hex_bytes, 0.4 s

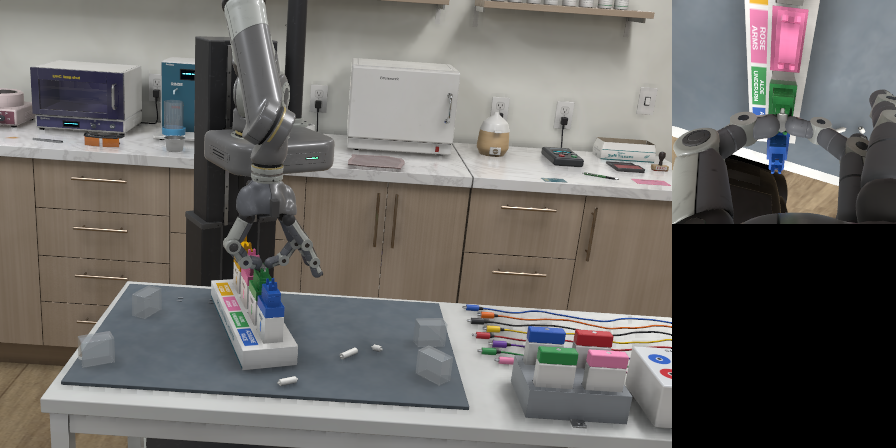R -105 539 1398, 1 100 0, 94 0 35, 5, tips 0 -17 158, 30 103 173, 0 11 160, -30 99 175. Base. Camera 697, 2 30 95, 100 -6 0

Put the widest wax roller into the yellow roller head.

7DF82959E8067F0856DA68007B28008008B87818008768008008C278E800800800
